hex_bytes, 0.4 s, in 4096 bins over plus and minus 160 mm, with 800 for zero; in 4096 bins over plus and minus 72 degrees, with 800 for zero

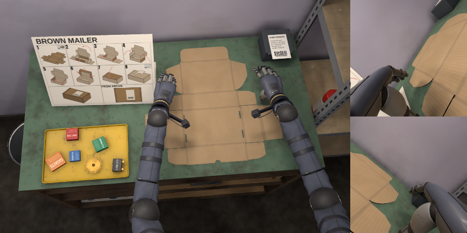R 339 1215 605, -9 88 46, -18 -47 87, 96, tips 15 -12 123, 21 106 124, 4 106 125, -13 107 122, -28 104 102. L -27 1222 573, -11 90 43, -34 37 -86, 96, tips 15 12 123, 21 -106 124, 4 -106 125, -13 -107 122, -28 -104 102. Base. Camera 1266, 0 93 36, 100 0 0

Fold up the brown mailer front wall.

80277A8C980080080000080080080080080080080080080080080080080080080084686C8CA800800800000800800800800800800800800800800800800800800800800800800
